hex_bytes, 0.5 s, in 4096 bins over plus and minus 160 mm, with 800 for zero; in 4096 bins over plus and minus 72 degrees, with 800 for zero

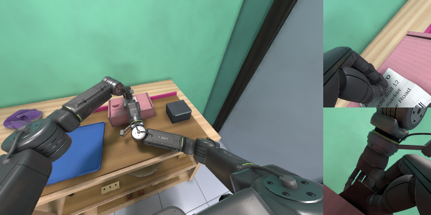R -177 406 474, -31 37 88, -13 -93 35, 0, tips 12 34 104, 17 43 105, 4 44 105, -11 42 102, -23 40 92. L -195 420 551, 8 99 13, -1 13 -99, 0, tips 12 -38 103, 19 -44 106, 3 -42 104, -10 -42 102, -23 -46 92. Base. Camera 525, 0 67 74, 100 0 0

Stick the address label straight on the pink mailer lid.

8038027FA800800800FFF8008008008008008008008008008008008008008008007F97FF817800800800FFF8037D37F17FB8267F980A8167FB8008008007FF80C800800800800
